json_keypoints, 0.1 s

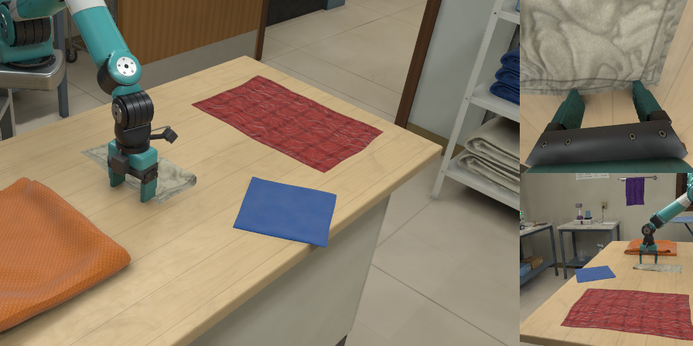R 536 -540 14, 0 -1 -100, 80 -60 1, 75. Camera 630 -1671 823, 13 82 -55, 99 -8 12
{"arm": {"points": [535.4, -539.3, 133.6, 498.0, -511.4, 13.2, 574.0, -568.6, 14.0]}}

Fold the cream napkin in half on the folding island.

{"arm": {"points": [542.1, -543.4, 129.5, 497.0, -509.9, 9.1, 587.9, -578.5, 9.9]}}
